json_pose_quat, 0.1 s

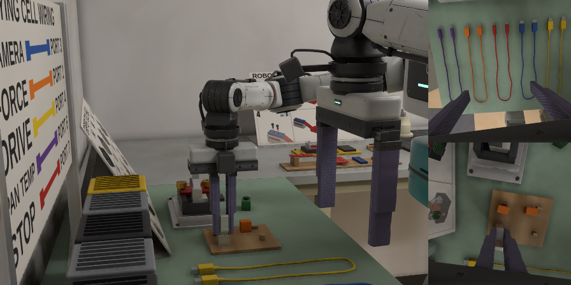R 514 -74 45, 0 0 -100, -100 -10 0, 15. L 373 240 181, 0 0 -100, 17 -99 0, 128. Base. Camera 596 852 420, -7 -97 -21, -100 8 -2
{"right": {"position": [0.514, -0.074, 0.045], "rotation": [0.000, -0.740, 0.672, 0.000], "gripper": 0.015}, "left": {"position": [0.373, 0.240, 0.181], "rotation": [0.001, 0.996, 0.085, 0.001], "gripper": 0.128}, "base": [0.000, 0.000, 0.000]}

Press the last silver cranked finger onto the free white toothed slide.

{"right": {"position": [0.514, -0.074, 0.063], "gripper": 0.007}}
